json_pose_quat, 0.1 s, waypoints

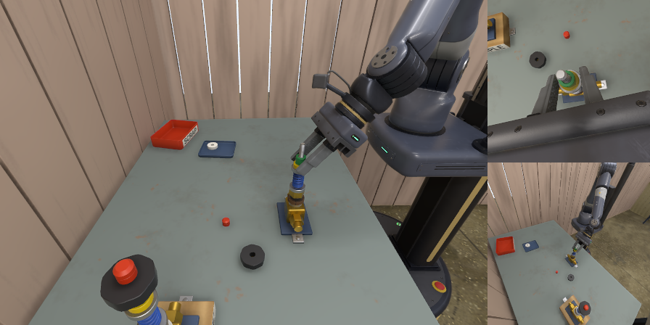R 469 302 164, 63 7 -77, 11 -99 0, 33. Base. Camera 567 712 444, 4 -83 -56, -100 -2 -3
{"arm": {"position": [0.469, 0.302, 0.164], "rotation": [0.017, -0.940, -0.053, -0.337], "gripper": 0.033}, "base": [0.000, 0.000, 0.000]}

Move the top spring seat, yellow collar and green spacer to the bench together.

{"arm": {"position": [0.469, 0.302, 0.169], "rotation": [0.018, -0.940, -0.054, -0.337], "gripper": 0.023}}
